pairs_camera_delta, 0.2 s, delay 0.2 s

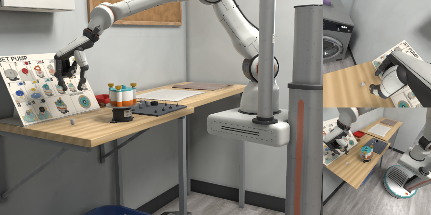R -342 -82 1479, 2 98 18, -100 2 -2, 22, tips 22 33 177, 22 90 178, 8 61 105, -14 58 94, -31 55 84. Base. Camera 1174, -2 -98 -18

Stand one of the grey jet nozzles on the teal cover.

position x=+0 y=+22 z=+3 rotation rx=-0.3 ry=-7.2 rz=-0.6 grip=-15 thumb thumb_x=+0 thumb_y=+11 thumb_z=-1 index index_x=+1 index_y=-7 index_z=-2 middle middle_x=+0 middle_y=+0 middle_z=+0 ring ring_x=+0 ring_y=+0 ring_z=-1 little little_x=+1 little_y=-1 little_z=-1 | base forward=+0 left=+0 turn_left=+0.0
